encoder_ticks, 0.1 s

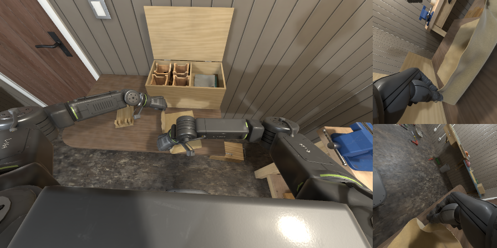R joints 58 18 -89 114 -126 61 162, 334 98 73, 26 -3 -96, -31 94 -11, 0, tips 12 38 105, 21 38 104, 5 44 107, -9 36 47, -18 35 43. L joints 67 51 -91 92 100 -28 -64, 553 154 74, 38 -6 -92, -12 99 -11, 0, tips 15 -33 106, 15 -43 106, 4 -35 103, -8 -36 47, -18 -35 43. Torso joints 754. Base. Head 3 57. Camera 124 5 611, 54 3 -84, 5 -100 0
2707,2253,1033,3344,611,2741,3892,0,12,38,105,21,38,104,5,44,107,-9,36,47,-18,35,43,2807,2631,1017,3100,3191,1732,1318,0,15,-33,106,15,-43,106,4,-35,103,-8,-36,47,-18,-35,43,754,0,0,2048,2081,2701

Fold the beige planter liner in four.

2698,2288,1045,3362,621,2713,3878,0,15,60,96,16,31,101,4,32,100,-9,36,47,-18,35,43,2845,2609,981,3103,3129,1726,1388,0,15,-58,97,16,-29,100,4,-29,100,-9,-36,47,-18,-35,43,755,0,0,2048,2081,2701
